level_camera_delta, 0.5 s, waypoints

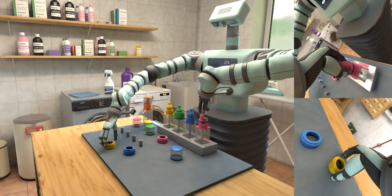R -166 380 909, 0 100 0, -49 0 -87, 65, tips 13 0 105, 17 78 105, 3 78 105. L 247 256 884, 0 100 0, 1 0 -100, 23, tips 13 -21 104, 18 -56 105, 3 -57 105. Base. Camera 1284, 0 19 98, 100 0 0

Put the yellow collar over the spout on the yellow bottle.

R500514500500499500466t500513500i500486500m500486500 L500510500500499500502t500501500i500499500m500499500 B500500500
